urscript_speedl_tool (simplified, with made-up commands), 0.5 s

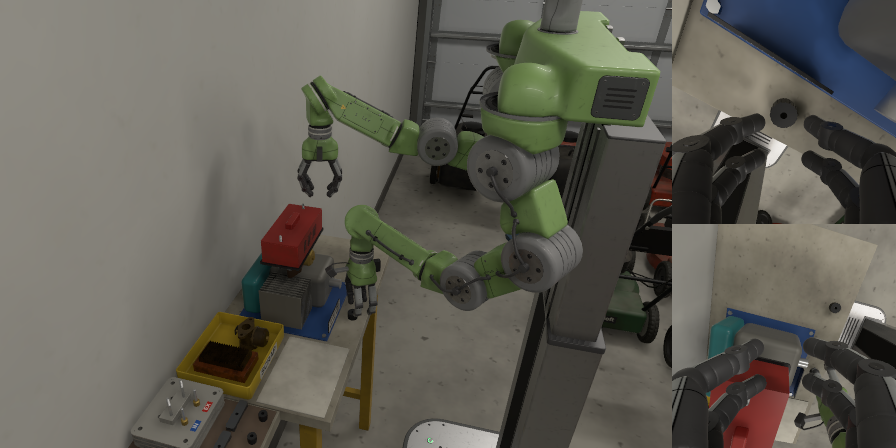R -39 629 1233, -1 100 0, 100 1 0, 34, tips 19 -25 146, 18 25 147, -18 25 147, -18 -25 147. L 66 873 1049, 1 100 0, -24 0 97, 33, tips 18 25 146, 18 -24 146, -18 -25 147, -18 25 146. Base. Camera 1771, 0 51 86, 100 0 0

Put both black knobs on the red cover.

right: speedl(in_tool([0.015, 0.114, 0.199, 0.01, -0.01, -0.24]), a=5)
right: rq_move(187)
right: set_thumb([0.000, 0.000, 0.000])
right: set_index([0.000, 0.000, 0.000])
right: set_middle([0.000, 0.000, 0.000])
right: set_ring([0.000, 0.000, 0.000])
left: speedl(in_tool([0.000, 0.000, 0.000, 0.00, 0.00, 0.00]), a=5)
left: rq_move(187)
left: set_thumb([0.000, 0.000, 0.000])
left: set_index([0.000, 0.000, 0.000])
left: set_middle([0.000, 0.000, 0.000])
left: set_ring([0.000, 0.000, 0.000])
set_base([0.000, 0.000, 0.000])
